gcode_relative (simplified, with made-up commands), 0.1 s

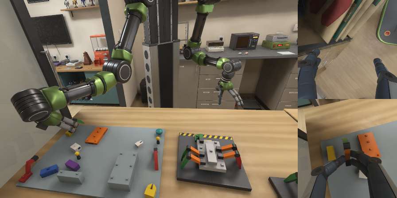R 240 -671 927, -33 42 -85, 74 67 5, 5, tips 0 -11 144, 12 11 146, -12 12 146. L 330 220 799, 42 0 -91, -91 0 -42, 126, tips 0 75 145, 12 -74 147, -12 -74 147. Base. Camera 841 -559 1312, -80 35 -48, 44 89 -8

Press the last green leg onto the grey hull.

T1 G91 G1 X13.7 Y16.5 Z7.3 A-2.1 B-1.0 C3.9 S0.0
